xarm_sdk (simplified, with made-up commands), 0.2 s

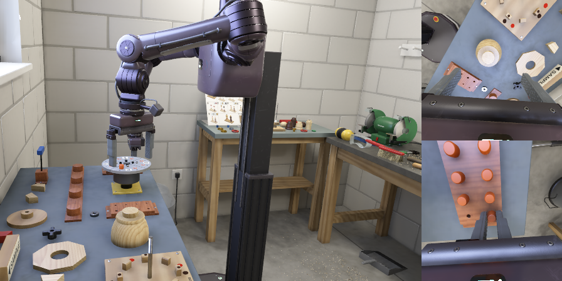R 363 -248 34, 0 0 -100, 0 -100 0, 16. L 439 380 253, 0 0 -100, 84 54 0, 110. Base. Camera 538 1333 552, -31 -92 -25, -95 30 7
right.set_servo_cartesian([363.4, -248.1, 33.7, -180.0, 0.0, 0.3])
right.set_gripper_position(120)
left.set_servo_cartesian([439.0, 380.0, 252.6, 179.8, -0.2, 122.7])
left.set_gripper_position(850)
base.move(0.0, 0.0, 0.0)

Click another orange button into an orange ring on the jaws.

right.set_servo_cartesian([363.6, -248.0, 41.2, -180.0, -0.1, 0.2])
right.set_gripper_position(0)
left.set_servo_cartesian([438.9, 380.1, 252.6, 179.8, -0.2, 122.7])
